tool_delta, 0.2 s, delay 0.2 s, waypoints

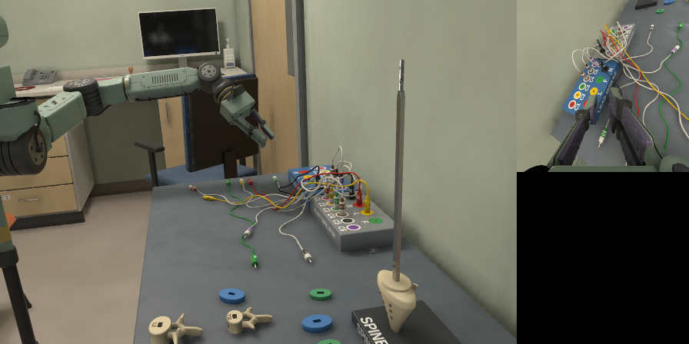R -1 306 1304, 61 63 -48, -78 34 -53, 19. Base. Camera 1221, -2 30 95, 100 6 0

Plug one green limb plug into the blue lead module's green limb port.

R474523480486488505500 B500500500
